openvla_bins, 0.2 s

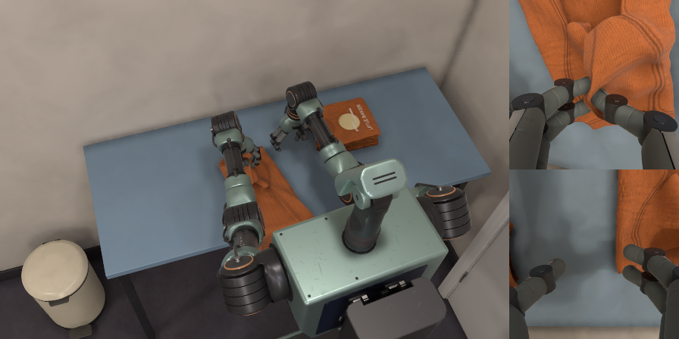R 107 -92 1873, -12 53 84, -87 35 -35, 56, tips 0 -37 145, 12 36 147, -12 36 147. L -17 -22 1852, 28 45 85, -95 26 17, 0, tips 0 5 142, 12 -8 145, -12 -8 145. Base. Camera 1616, 1 -55 -84

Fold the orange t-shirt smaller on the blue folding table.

129 126 129 129 126 131 95 128 130 128 128 126 128 128 126 128 133 130 132 132 134 133 0 128 128 128 128 128 128 128 128 128 128 128 128
